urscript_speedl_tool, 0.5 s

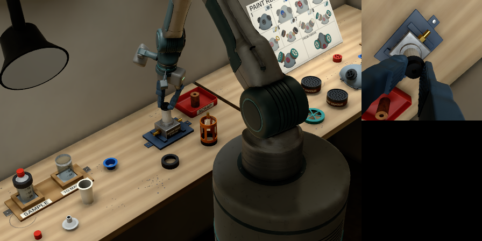R -127 1148 1640, -16 98 7, -91 -18 36, 22. Base. Camera 1279, -3 60 80, 100 6 0

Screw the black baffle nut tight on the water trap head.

speedl(in_tool([-0.013, -0.006, -0.001, -0.01, -0.25, 1.39]), a=5)
rq_move(159)
set_base([0.000, 0.000, 0.000])
